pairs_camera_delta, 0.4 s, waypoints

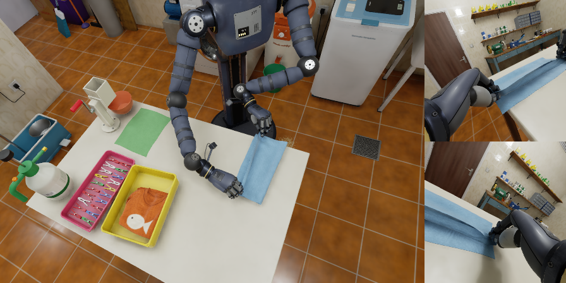R 111 195 1013, 60 60 53, 61 9 -79, 0, tips 14 45 124, 22 50 126, 5 52 126, -12 46 122, -28 49 110. L 228 -36 1139, 22 92 32, -59 -14 80, 0, tips 15 -44 124, 22 -52 126, 3 -45 124, -13 -47 122, -28 -49 109. Base. Camera 1879, -12 -53 -84

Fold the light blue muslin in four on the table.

R: position x=-4 y=+1 z=+2 rotation rx=-0.7 ry=+1.2 rz=-0.7 thumb thumb_x=+5 thumb_y=+32 thumb_z=-18 index index_x=-4 index_y=-20 index_z=-10 middle middle_x=+0 middle_y=-11 middle_z=-6 little little_x=+0 little_y=+0 little_z=+0 | L: position x=-2 y=+0 z=+2 rotation rx=-0.3 ry=+0.5 rz=-0.8 thumb thumb_x=+5 thumb_y=-33 thumb_z=-19 index index_x=-4 index_y=+23 index_z=-11 middle middle_x=+2 middle_y=+8 middle_z=-5 little little_x=+0 little_y=+0 little_z=+0 | base forward=+0 left=+0 turn_left=+0.0
